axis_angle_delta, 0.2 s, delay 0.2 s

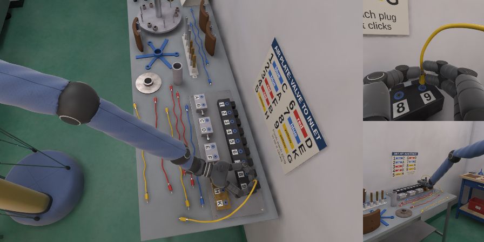R -23 -1369 89, -18 -98 -5, -98 18 -4, 3, tips 0 -16 159, 15 7 161, -15 13 161. Base. Camera -267 -1114 1041, 47 6 -88, 11 -99 -1

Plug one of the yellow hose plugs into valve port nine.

position: 0.0 -0.2 -0.4; gripper: 0.0; thumb: 0.0 0.4 -0.2; index: 0.0 -0.4 -0.2; middle: 0.0 -0.3 -0.1
base: 0.0 0.0 0.0
